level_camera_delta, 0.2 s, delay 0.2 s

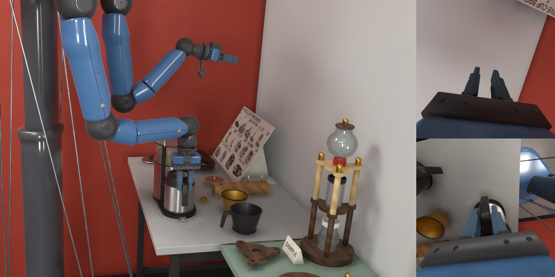R -41 648 1616, 0 100 0, -97 0 -26, 27. L 118 235 2030, 88 21 42, -43 0 90, 27. Base. Camera 781, 2 28 96, 100 -7 0

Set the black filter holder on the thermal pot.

R499467500501505501500 L500500500 B500500500
